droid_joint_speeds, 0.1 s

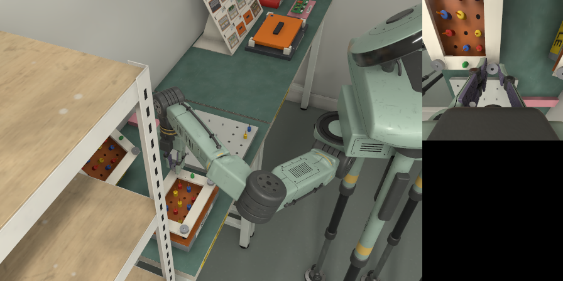R joints -56 108 78 106 -111 -96 -124, 688 2 90, 0 0 -100, 95 -32 0, 22. Torso joints 568. Base. Camera 501 899 1094, 6 -71 -71, -100 -8 0

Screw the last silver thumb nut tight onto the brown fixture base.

[0.00, -0.02, 0.02, 0.02, 0.02, 0.02, -0.01, 1.00, 0.000, 0.000, 0.000, 0.00]
